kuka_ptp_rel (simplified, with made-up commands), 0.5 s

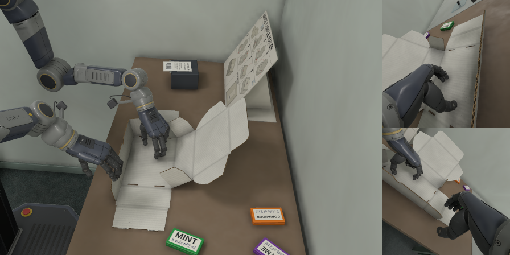R joints 57 82 -129 122 10 -57 96, 414 -174 110, 11 1 -99, 99 10 11, 58, tips 15 10 124, 21 83 126, 4 83 125, -12 84 122, -27 86 110. L joints -5 21 -9 74 26 -65 -40, 524 37 17, 1 0 -100, -65 76 -1, 61, tips 16 -6 124, 24 -82 125, 6 -82 125, -10 -41 62, -22 -40 57. Torso joints 641. Base. Camera 667 -942 895, -2 78 -62, 100 5 4

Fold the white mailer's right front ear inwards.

R: PTP_REL {A1 9.23, A2 -12.56, A3 -15.17, A4 -4.07, A5 -28.29, A6 -0.08, A7 7.49}
R: GRIP(58.2)
L: PTP_REL {A1 -0.01, A2 -0.02, A3 0.00, A4 -0.15, A5 0.03, A6 0.15, A7 -0.07}
L: GRIP(57.5)
L: SET_thumb({thumb_x 0.3, thumb_y 1.2, thumb_z -0.2})
L: SET_middle({middle_x -0.1, middle_y -1.2, middle_z 0.2})
L: SET_ring({ring_x 0.1, ring_y 0.5, ring_z 0.9})
